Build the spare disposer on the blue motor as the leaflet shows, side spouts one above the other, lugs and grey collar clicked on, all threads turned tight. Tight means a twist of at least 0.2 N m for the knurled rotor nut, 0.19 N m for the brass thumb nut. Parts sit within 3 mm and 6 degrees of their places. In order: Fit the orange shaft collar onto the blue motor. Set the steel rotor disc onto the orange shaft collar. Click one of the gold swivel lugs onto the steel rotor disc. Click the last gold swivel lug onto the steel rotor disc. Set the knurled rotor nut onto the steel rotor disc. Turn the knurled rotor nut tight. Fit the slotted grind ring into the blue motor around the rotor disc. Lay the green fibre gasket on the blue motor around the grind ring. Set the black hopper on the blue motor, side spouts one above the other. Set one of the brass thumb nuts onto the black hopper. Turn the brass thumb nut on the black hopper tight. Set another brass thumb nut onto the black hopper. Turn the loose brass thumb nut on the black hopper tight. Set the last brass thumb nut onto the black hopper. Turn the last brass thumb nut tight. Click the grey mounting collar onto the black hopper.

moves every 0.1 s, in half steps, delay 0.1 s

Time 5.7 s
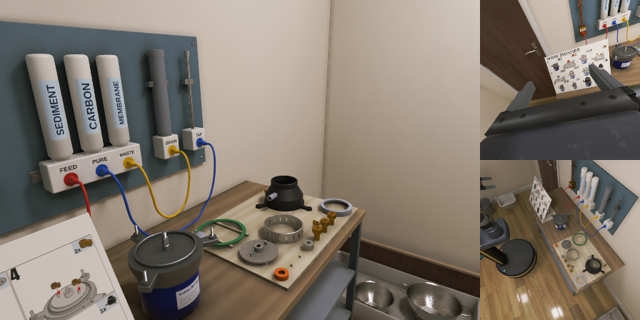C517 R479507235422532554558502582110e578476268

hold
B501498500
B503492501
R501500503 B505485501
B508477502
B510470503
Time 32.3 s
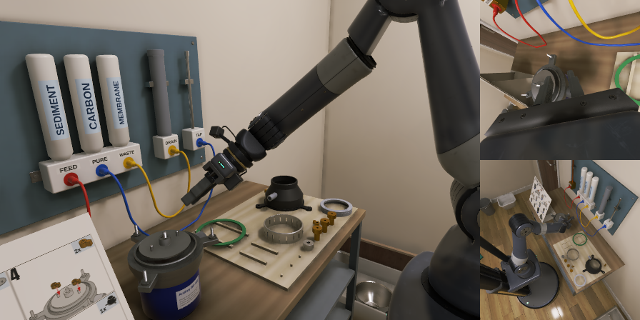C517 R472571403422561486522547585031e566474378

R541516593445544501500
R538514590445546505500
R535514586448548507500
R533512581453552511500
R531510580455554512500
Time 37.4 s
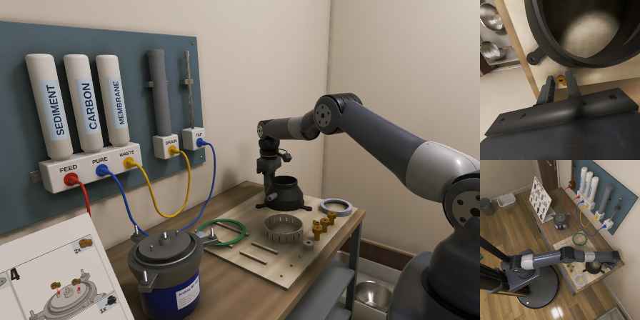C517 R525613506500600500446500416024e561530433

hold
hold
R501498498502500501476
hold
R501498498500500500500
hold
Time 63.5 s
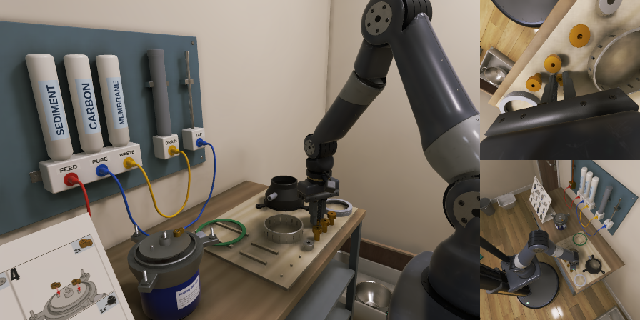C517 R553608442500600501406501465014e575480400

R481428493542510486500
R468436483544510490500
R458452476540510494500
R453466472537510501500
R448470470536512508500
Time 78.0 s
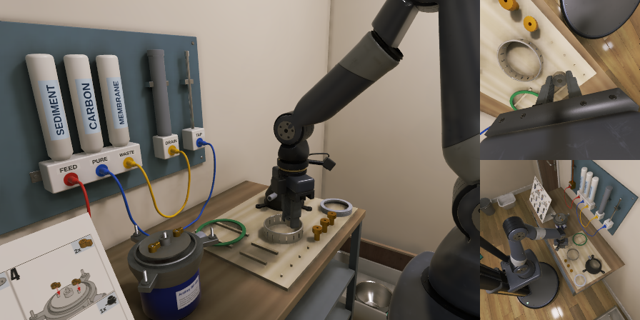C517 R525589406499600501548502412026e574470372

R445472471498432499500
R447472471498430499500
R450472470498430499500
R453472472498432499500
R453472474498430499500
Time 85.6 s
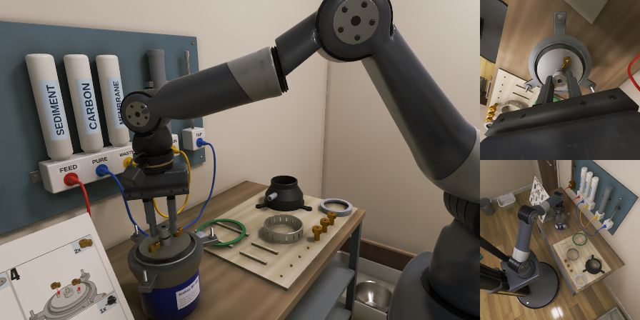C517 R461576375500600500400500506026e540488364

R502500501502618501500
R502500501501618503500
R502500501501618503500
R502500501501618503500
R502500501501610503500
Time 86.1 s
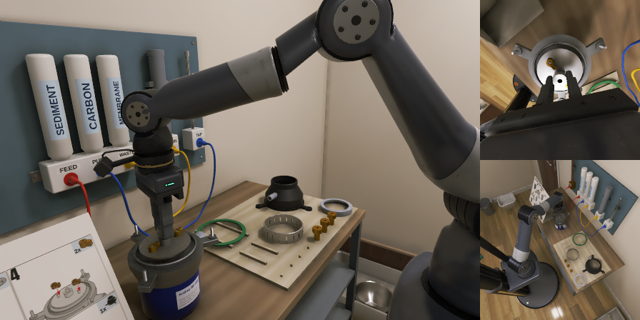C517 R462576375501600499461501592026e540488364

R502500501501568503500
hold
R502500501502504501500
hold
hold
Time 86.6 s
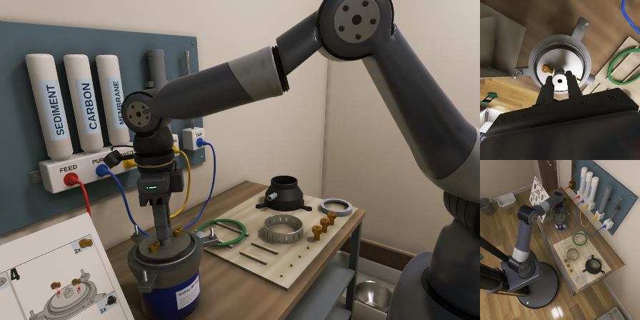C517 R462576375500600499491501600026e540487364

R502500501502450501510
R502500501500400500500
R502500501500382500500
R501498503502382501500
R502496501502384501500
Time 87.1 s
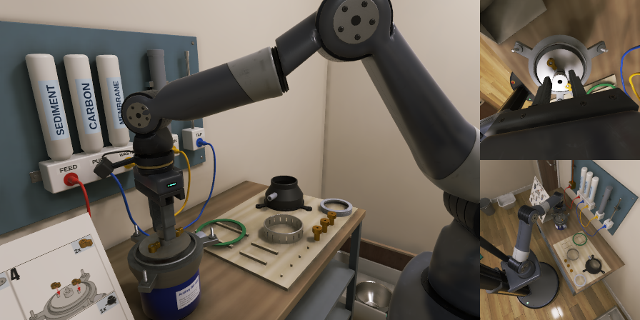C517 R461576375500600500421500562036e540487364

R503496499501382498500
R502498501501382498500
R502500501500382500500
R502498501500384500500
R502498501501382498500
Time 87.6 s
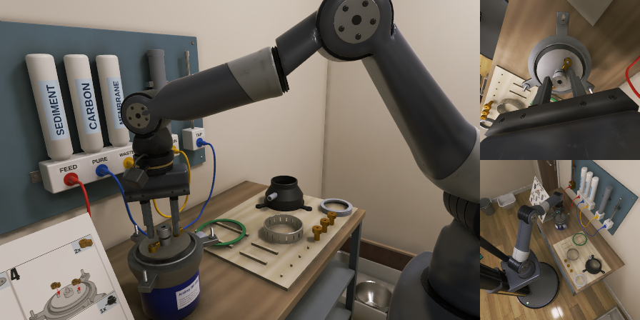C517 R461576375500600501410500457036e540487363

R503498499501382498500
R504498500499382497500
R504498502498384499500
R502498501500384500500
R502498501500382500500
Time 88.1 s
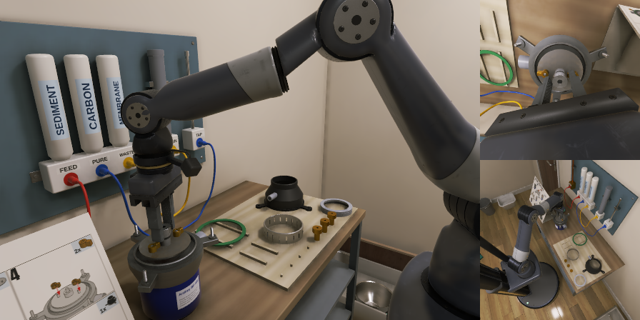C517 R461576375500600500488500401036e540488363

R502498501500384500500
R504498502500382500500
R504498500501384498500
R503498499501384498500
R502498501500382500500
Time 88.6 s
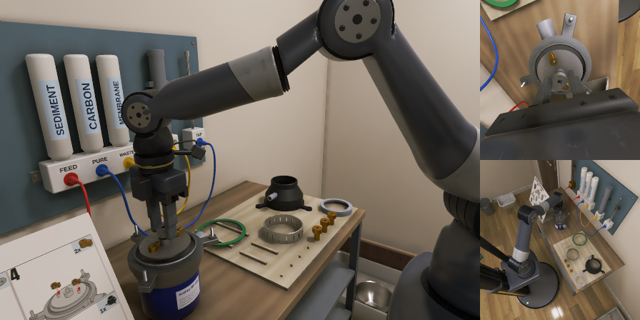C517 R461576375500600500589500455036e540487363

R502498501500382500500
R504498502500382500500
R502498501500382500500
R502498501500384500500
R503500499501384498500
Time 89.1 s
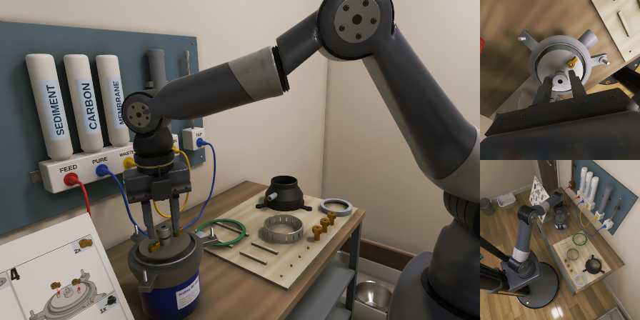C517 R461576375500600500580500560036e540487363

R504498500500392500500
R504498502500432500500
hold
hold
hold
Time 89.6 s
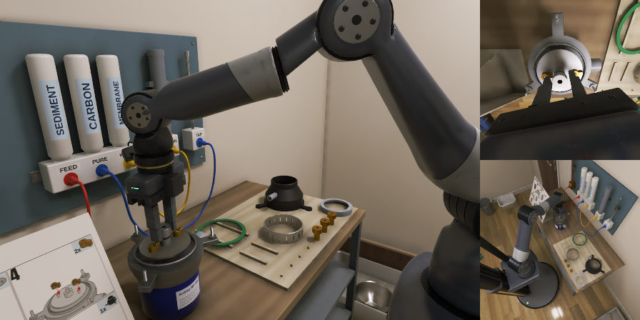C517 R461576375500600500539500592036e540487363

R503498499499550502464
R503498499499598502500
R502498501500614500500
R502498501500618500500
R502498501499618502500
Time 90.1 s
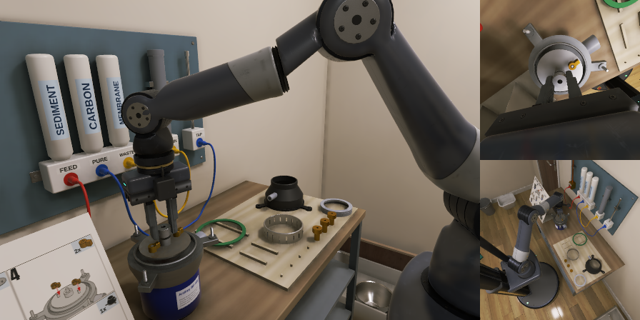C517 R461576375500600500594500535026e540487363

R502498501499618502500
R502498501499618502500
R502498501501618503500
R502498501501618503500
R502498501501618503500
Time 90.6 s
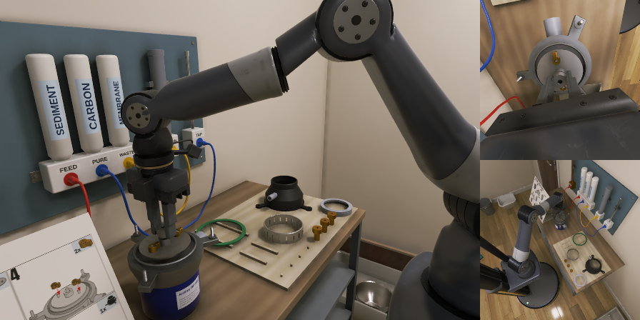C517 R461576375500600500573500432026e540488363

R502498501501618503500
R502498501501618503500
R502498501501616503500
R502498501501616503500
R503498499501618503500
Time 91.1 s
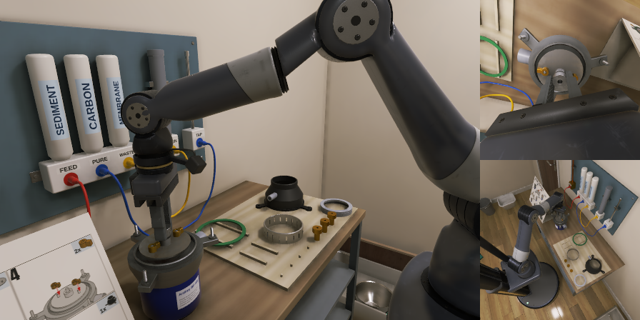C517 R461576375500600500471500404026e540488364

R503498499502618501500
R503498499502616501500
R503498499501618503500
R503498499499618502500
R503498499499618502500
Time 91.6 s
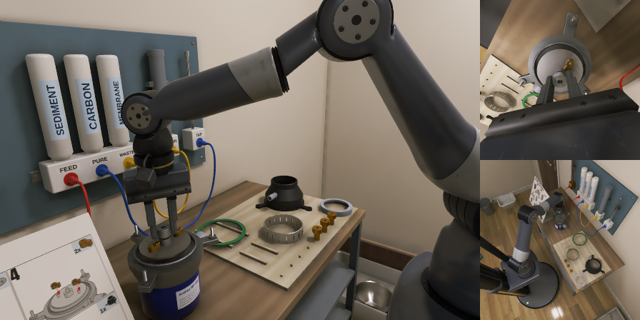C517 R461576375500600500401500484026e540488363

R503498499499616502500
R503498499499616502500
R503498499499618502500
R503498499501618503500
R503498499501616503500
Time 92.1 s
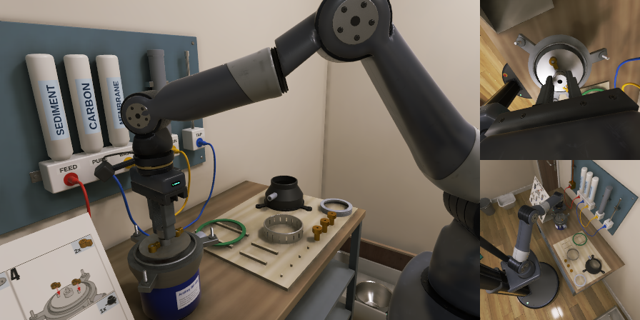C517 R461576375501600500441501581026e539488364

R503498499501610503500
R503498499501570503500
hold
R502498501502504501500
hold
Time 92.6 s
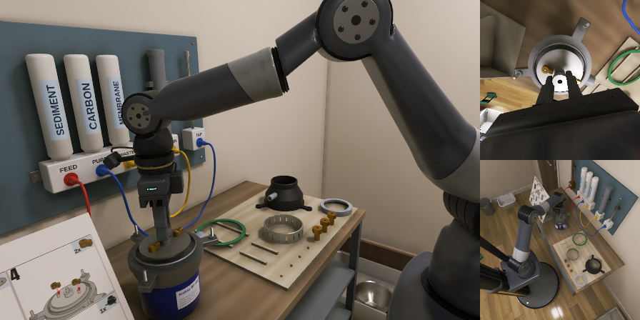C517 R461576375500600500491500600026e540488364

hold
R503498499500450500510
R501498498500400500500
R503498499502384501500
R504498502502382501500
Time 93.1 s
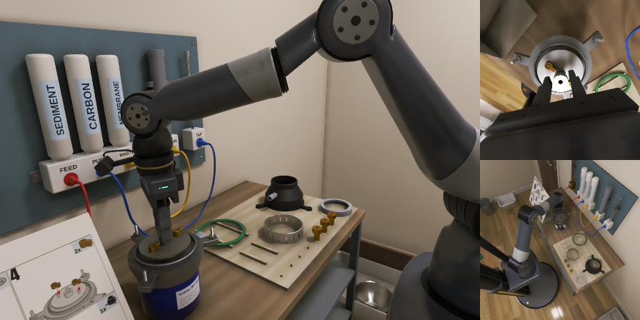C517 R461576375500600500446500584036e539488363

R502498501500384500500
R502498501501384498500
R504498502501384498500
R504498502500382500500
R502498501500384500500
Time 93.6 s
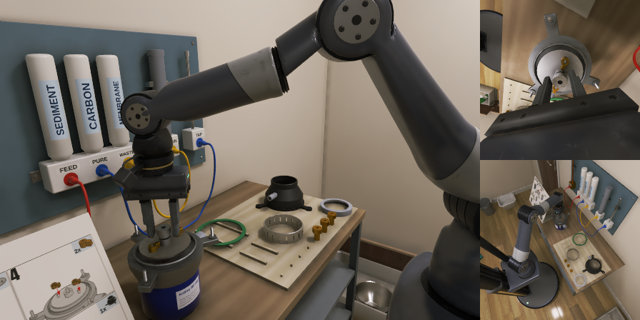C517 R461576375500600500403500477036e540487363

R502498501501384498500
R502498501501384498500
R502498501500382500500
R504498502500382500500
R504498502501382498500
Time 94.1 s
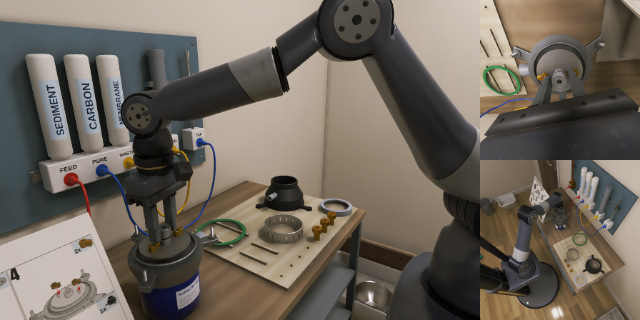C517 R461576375499600500476500403036e540487363

R502498501501382498500
R503498499500382500500
R503498499500382500500
R504498502500382500500
R504500502501382498500
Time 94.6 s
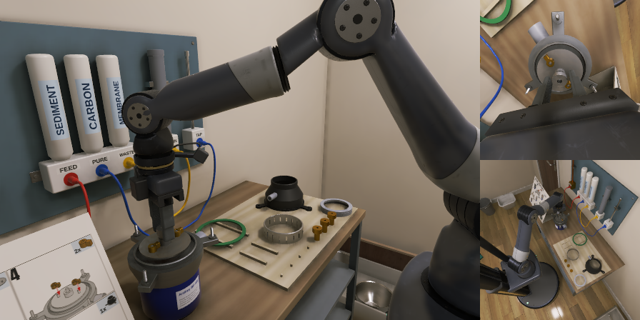C517 R461576375499600500577501436036e540487363

R502498501501384498500
R503498499500382500500
R502498501500382500500
R502498501500384500500
R502498501500384500500
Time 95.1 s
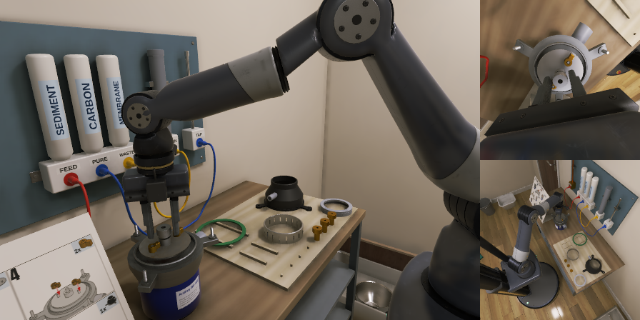C517 R461576375500600500591500541036e540488363

R504498502500384500500
R504498502500390500500
R503498499500432500500
R503498499500476500500
hold
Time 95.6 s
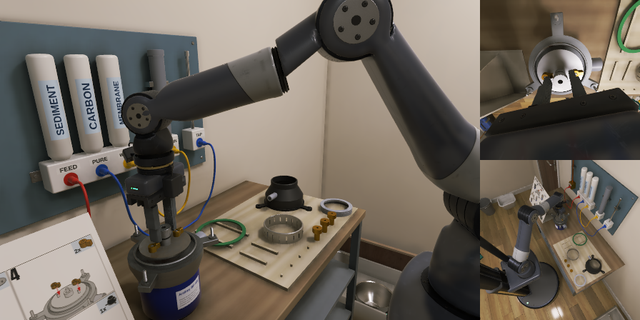C517 R461576375500600500539500592036e540488363

hold
R504498502500550500464
R504498502500598500500
R502498501501616503500
R502498501501618503500
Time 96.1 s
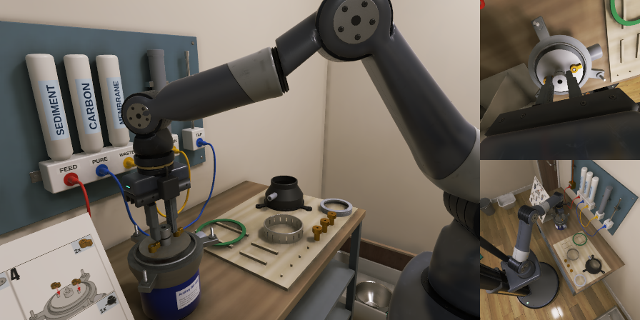C517 R461576375500600500583500555026e540487363

R502498501499618502500
R502498501499618502500
R502498501499618502500
R502498501499618502500
R502498501501618503500
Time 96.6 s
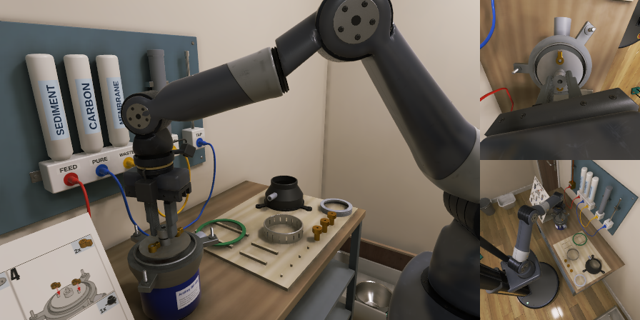C517 R461577375500600500586500450026e539488363

R502498501501618503500
R502498501501616503500
R502498501501618503500
R502498501501618503500
R502498501501618503500
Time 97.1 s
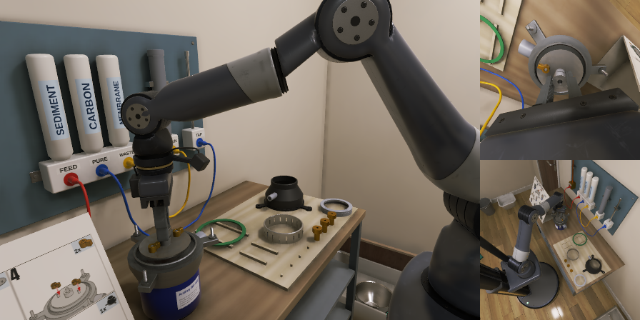C517 R461577375500600500492500400026e539488364

R502498501501616503500
R502498501501618503500
R503498499502616501500
R503498499502616501500
R503498499501618503500
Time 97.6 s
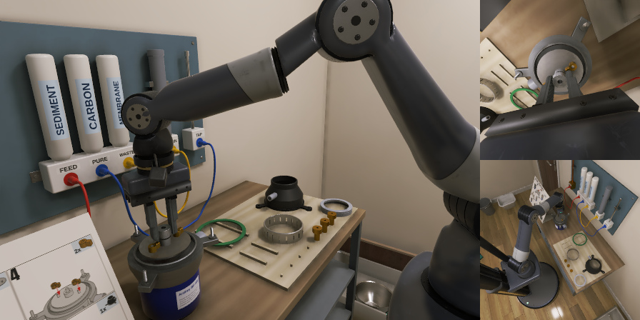C517 R461577375500600500407500462026e539488363

R503498499499618502500
R503498499499616502500
R503498499499612502500
R503498499499584502500
R503498499501556503500
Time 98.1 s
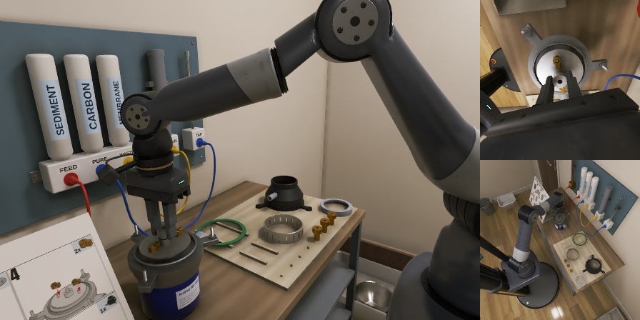C517 R461577375501600500418501558026e539488363

R503498499501542503500
R503498499499538502500
R503498499499538502500
R503498499501544503500
R503498499501572503500
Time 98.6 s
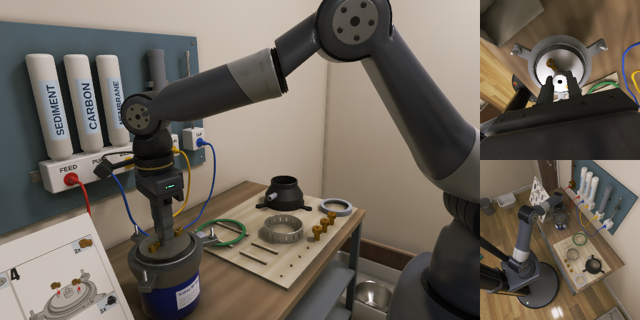C517 R461577375501600500448500585026e539488363

R503498499501592503500
R502498501499564502500
hold
hold
hold
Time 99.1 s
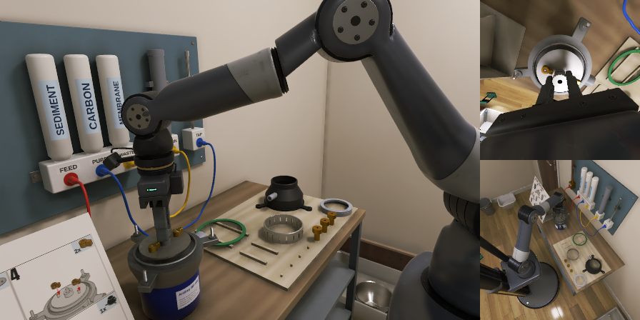C517 R461577375500600500490500599026e539488364

R503498499500452500510
R503498499500402500500
R503498499500384500500
R502498501500382500500
R502498501500384500500
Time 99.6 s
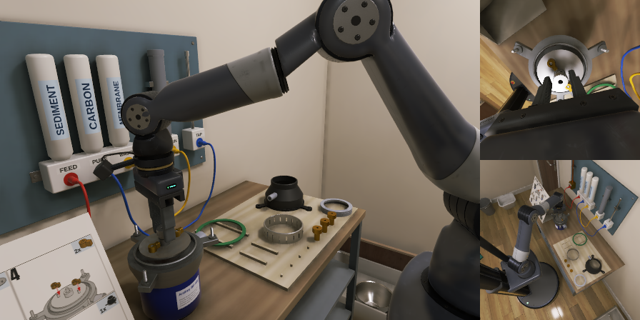C517 R461577375500600500421500561036e539488363

R502498501500384500500
R504498502500382500500
R504498502501384498500
R502498501501382498500
R502498501500384500500
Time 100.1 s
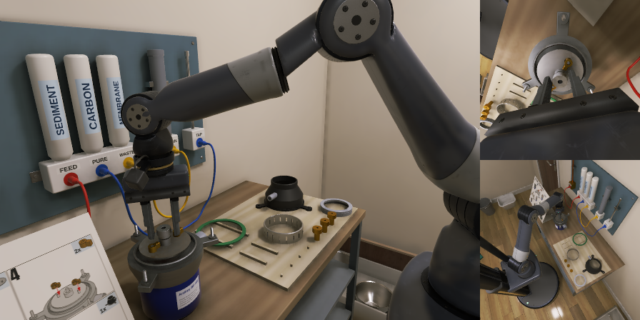C517 R461577375500600501410501457036e539488363

R502498501500384500500
R504498502500384500500
R503498499501382498500
R502498501501382498500
R502500501501382498500
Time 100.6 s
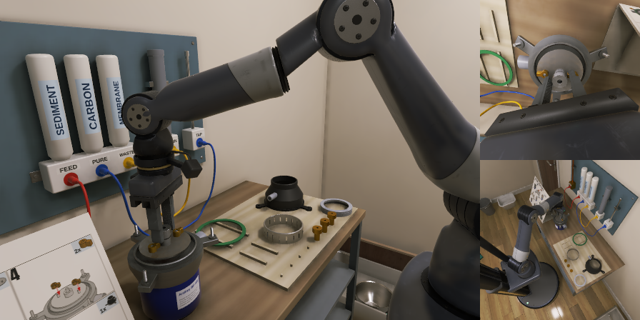C517 R461577375500600501498501400036e540488363

R504498502500382500500
R504498500500382500500
R504498500500384500500
R502498501501382498500
R502498501501382498500
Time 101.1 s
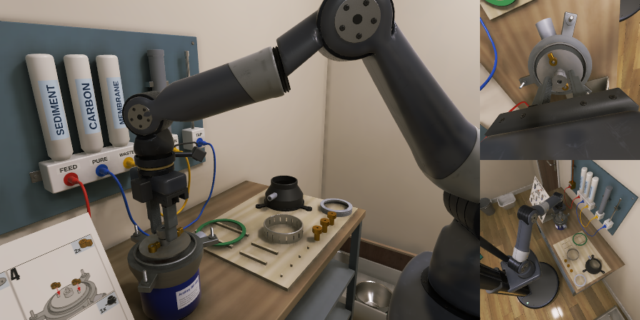C517 R461577375499600500589501454036e540487363

R502498501500382500500
R502498501500382500500
R504498502500382500500
R504498500500382500500
R503498499500382500500
